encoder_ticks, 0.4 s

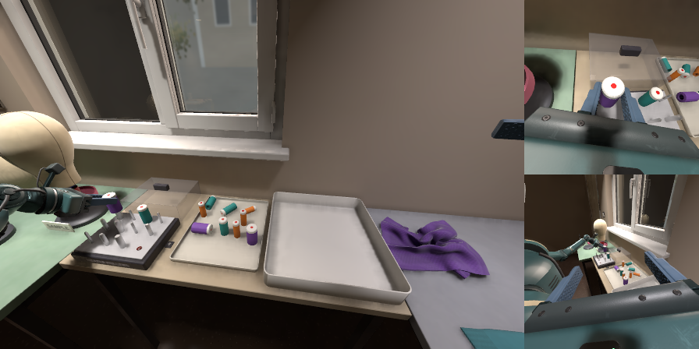R joints 14 52 67 138 -50 84 -4, 235 -274 430, 58 81 -7, 81 -57 17, 110. L joints 41 49 -10 66 -99 65 -43, 633 451 132, 72 -39 -57, -48 -88 0, 35. Torso joints 320. Base. Camera 119 -10 493, 86 -9 -50, -10 -99 0
2211,2641,2807,3614,1475,2999,2002,110,2520,2604,1929,2802,923,2786,1558,35,320,0,0,2048

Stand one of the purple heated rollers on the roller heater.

2210,2642,2805,3614,1474,2998,2002,110,2486,2585,1927,2775,929,2748,1514,0,320,0,0,2048
